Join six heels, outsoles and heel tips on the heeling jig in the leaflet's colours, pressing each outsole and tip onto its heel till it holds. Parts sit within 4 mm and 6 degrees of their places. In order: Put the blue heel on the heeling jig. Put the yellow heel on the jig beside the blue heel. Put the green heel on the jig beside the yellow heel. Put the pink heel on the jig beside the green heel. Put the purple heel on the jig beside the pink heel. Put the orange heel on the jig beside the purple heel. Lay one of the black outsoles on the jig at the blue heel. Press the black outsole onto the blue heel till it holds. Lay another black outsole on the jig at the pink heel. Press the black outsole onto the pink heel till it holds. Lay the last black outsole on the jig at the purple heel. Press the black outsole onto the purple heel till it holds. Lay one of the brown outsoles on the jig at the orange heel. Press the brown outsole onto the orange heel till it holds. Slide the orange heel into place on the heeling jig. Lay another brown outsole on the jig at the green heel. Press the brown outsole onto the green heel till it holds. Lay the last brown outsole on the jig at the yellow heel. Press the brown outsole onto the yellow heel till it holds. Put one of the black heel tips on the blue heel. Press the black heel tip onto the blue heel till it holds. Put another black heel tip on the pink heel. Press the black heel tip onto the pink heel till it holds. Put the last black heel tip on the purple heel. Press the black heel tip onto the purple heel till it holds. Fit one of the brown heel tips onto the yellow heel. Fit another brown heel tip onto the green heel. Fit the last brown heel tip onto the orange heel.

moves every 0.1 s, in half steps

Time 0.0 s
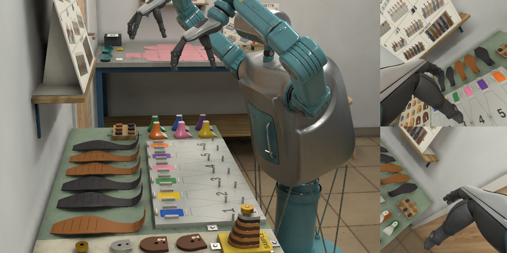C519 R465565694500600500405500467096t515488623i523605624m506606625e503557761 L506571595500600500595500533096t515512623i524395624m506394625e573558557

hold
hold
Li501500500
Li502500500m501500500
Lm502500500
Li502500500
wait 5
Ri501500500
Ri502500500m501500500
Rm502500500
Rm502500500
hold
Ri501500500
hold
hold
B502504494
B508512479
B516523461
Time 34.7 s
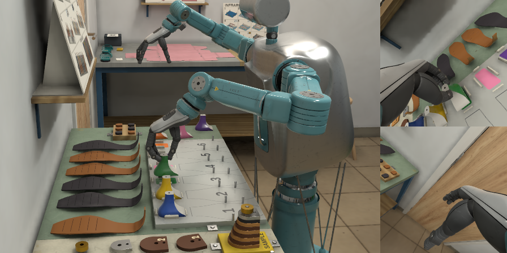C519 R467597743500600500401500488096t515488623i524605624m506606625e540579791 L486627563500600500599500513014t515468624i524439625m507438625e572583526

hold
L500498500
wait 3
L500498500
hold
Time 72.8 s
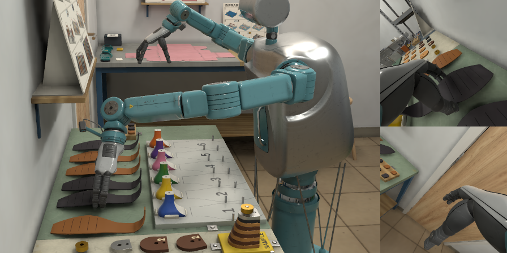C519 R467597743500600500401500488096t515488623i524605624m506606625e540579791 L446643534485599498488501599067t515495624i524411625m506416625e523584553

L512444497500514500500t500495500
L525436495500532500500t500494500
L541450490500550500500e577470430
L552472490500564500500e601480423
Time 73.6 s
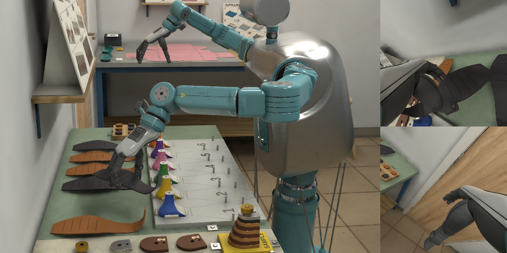C519 R467597743500600500401500488096t515488623i524605624m506606625e540579791 L465629531488599508563501577064t515495624i524413625m507418625e556578530

L557488487500572500500
L559488486502572499500
L562490483502572499500
L566490478502572499500
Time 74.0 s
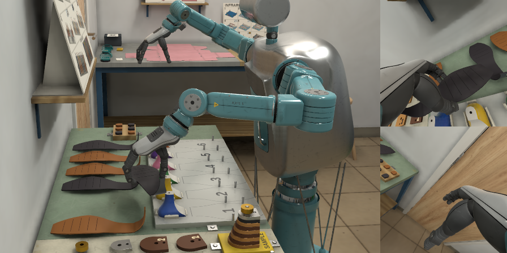C519 R467597743500600500401500488096t515488623i524605624m506606625e540579791 L479627528494599513594501535063t515494624i524414625m507418625e575582526

L573490467502572499500
L580492458502572499500
L583494456502572499500
L583496459502572499500
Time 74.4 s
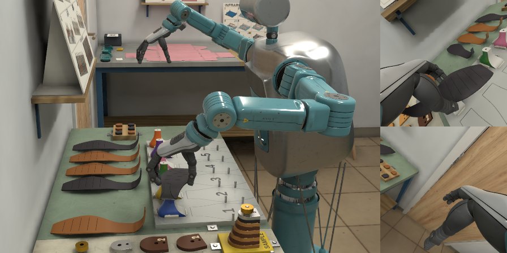C519 R467597743500600500401500488096t515488623i524605624m506606625e540579791 L496625520501599514598501483063t515494624i524414625m507418625e586584526

L575500470502572499500
L565504485502572499500t499493500i500503500m500505500
L556506497499572498500
L550508503499574498500
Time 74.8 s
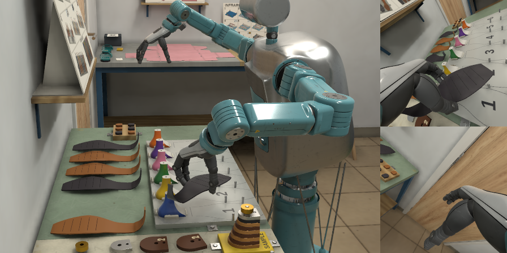C519 R467597743500600500401500488096t515488623i524605624m506606625e540579791 L510626517507599511576501435062t515494624i524415625m507419626e585584526

L547510510501574497500
L545512513501572497500
L543514514501572497500
L541518515501570497500
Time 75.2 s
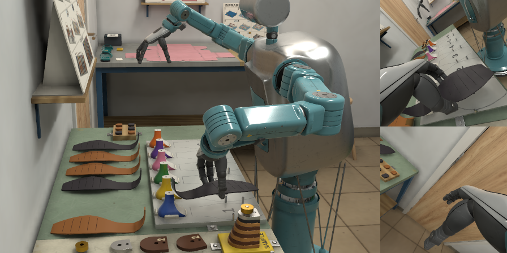C519 R467597743500600500401500488096t515488623i524605624m506606625e540579791 L519629520512599505533501406061t514493624i524415625m507419626e580583526

L532526511501552497500
L520532507501532497500
L509522504499516498500
Lt501493500
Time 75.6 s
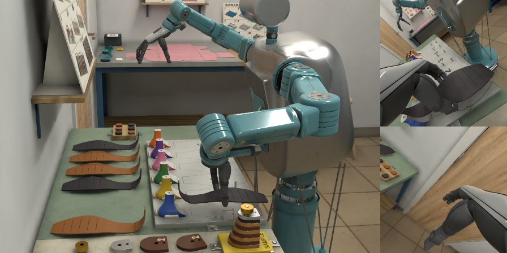C519 R467597743500600500401500488096t515488623i524605624m506606625e540579791 L523634521513599502512501401062t514494624i524415625m507419626e578584526

L500500500
hold
L498502501
L496508500
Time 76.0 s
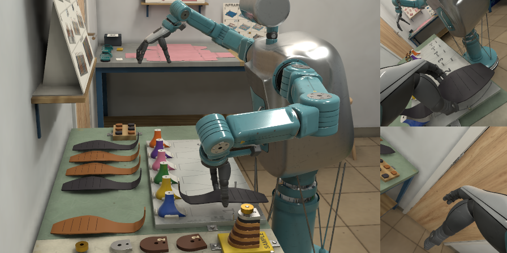C519 R467597743500600500401500488096t515488623i524605624m506606625e540579791 L523634521514599502512501401064t515495624i524414625m507418626e578584526

L490516499
L487522498
L488524500500502500500
L493522500
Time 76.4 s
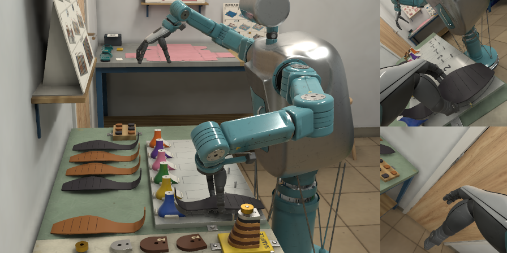C519 R467597743500600500401500488096t515488623i524605624m506606625e540579791 L521639521514599502511501401066t515496624i524413625m507418626e575585526

L497518499500500500500
L500514500
L500508500
L500504500
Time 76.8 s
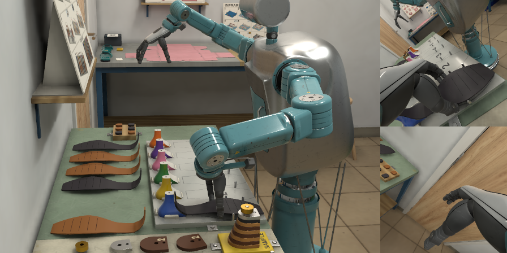C519 R467597743500600500401500488096t515488623i524605624m506606625e540579791 L521641521514599503511501401066t515496624i524413625m507418626e574585526

hold
hold
hold
L500494500
L500488500
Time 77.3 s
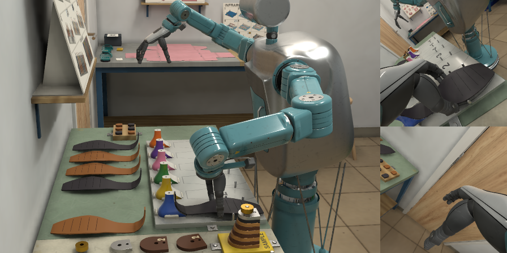C519 R467597743500600500401500488096t515488623i524605624m506606625e540579791 L520641521514599503512501401066t515496624i524413625m507418626e574585526

L498486501499504498500
L496492500501506497500
L496502500
L498510501
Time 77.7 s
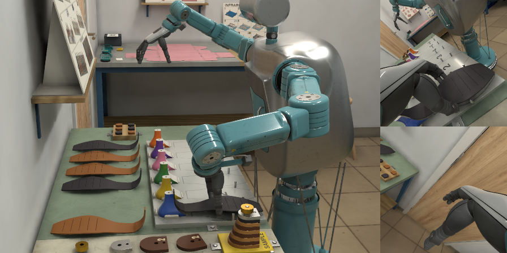C519 R467597743500600500401500488096t515488623i524605624m506606625e540579791 L520640521515599502509501400066t515496624i524413625m507418626e573585526

L500512500
L500510500
L500506500
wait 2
Lt500495500i499502500m500503499
Lt500499500i500500501m500501500
Lt500501500i500499500m500499500
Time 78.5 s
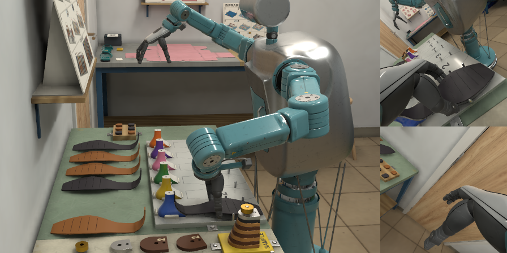C519 R467597743500600500401500488096t515488623i524605624m506606625e540579791 L520641521515599502509501400068t515497624i524412626m507417626e572585526

Lt500502500i500498500m500498500
Lt500502500i500498499m500497500
Lt500503500i500497500m500497500
Lt500504500i500496500m500491500
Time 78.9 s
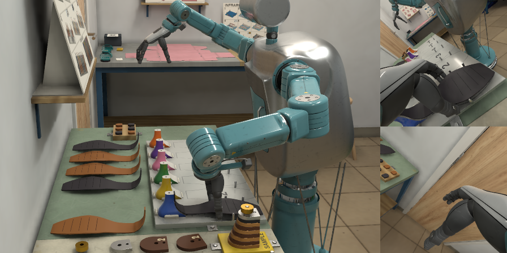C519 R467597743500600500401500488096t515488623i524605624m506606625e540579791 L520642521515599502509501400073t515500624i524409625m507414626e572585526

Lt500501500
hold
Lt500498500
L500492500
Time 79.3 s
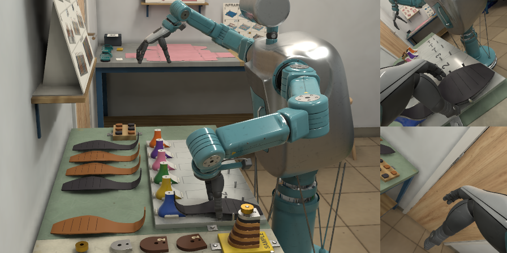C519 R467597743500600500401500488096t515488623i524605624m506606625e540579791 L520641521515599502509501400078t515501624i524407625m507407626e572585526

L500476500
L483466507505500504500
L455466519512496512500
L428472528519494517500
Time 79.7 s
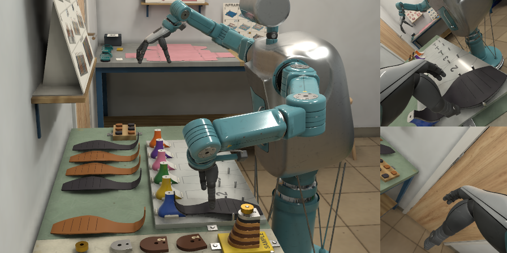C519 R467597743500600500401500488096t515488623i524605624m506606625e540579791 L514635524509599508511507401078t515500624i524407625m507407626e571585527

L415482533524494521500
L424500528520494518500
L452522517512496512500
L476532507506498506500
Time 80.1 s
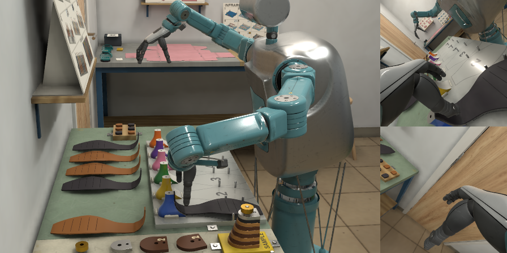C519 R467597743500600500401500488096t515488623i524605624m506606625e540579791 L500636529498598520512520403078t515500624i524407625m507407626e560587529

L492530502
L497524499
L500526500
L500528500t499499501e497502502
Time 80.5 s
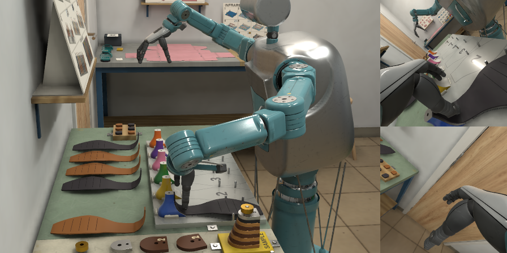C519 R467597743500600500401500488096t515488623i524605624m506606625e540579791 L499638529497598519513519403078t516500624i524407625m507407626e559588529

L502526499
hold
Lt498500501
Lt497500500
L502518499t497501500
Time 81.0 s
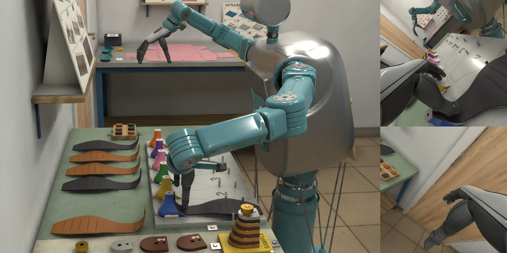C519 R467597744500600500401500488096t515488623i524605624m506606625e540579791 L499638529497598518513518402077t517499625i524407625m507407626e560587529

L502502499
L510488497505502497500t496501500
L527474491499502494500t496502500
L554474482490502490500t499501500
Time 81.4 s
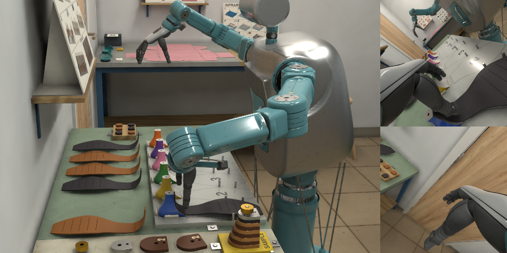C519 R466597743500600500401500488096t515488623i524605624m506606625e540579791 L501636528500598517513517402078t513500625i524407625m507407626e562586528

L578490471482502485500t502500500
L582510466481502483500
L572524472484502484500
L549530481488500488500
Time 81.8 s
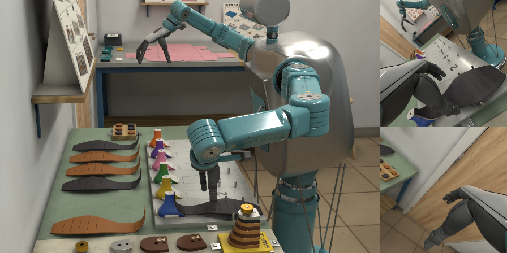C519 R467597743500600500401500488096t515488623i524605624m506606625e540579791 L518637521510599504513503401078t515500625i524407625m507407626e574585526

L523532491494500494500
L505524497
L500512500
hold
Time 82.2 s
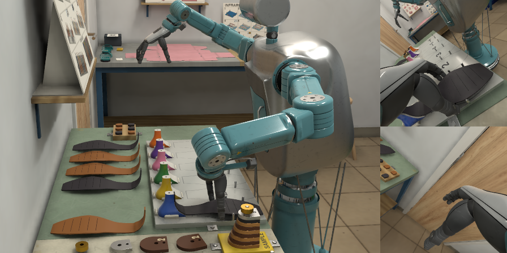C519 R467597743500600500401500488096t515488623i524605624m506606625e540579791 L521642520513599502513500401078t515500625i524407625m507407626e575585526

hold
Lt500499500i500503500m500502500
Lt500497500i500505500m500505500
Li500505500
Lt500497500i500501500m500505500
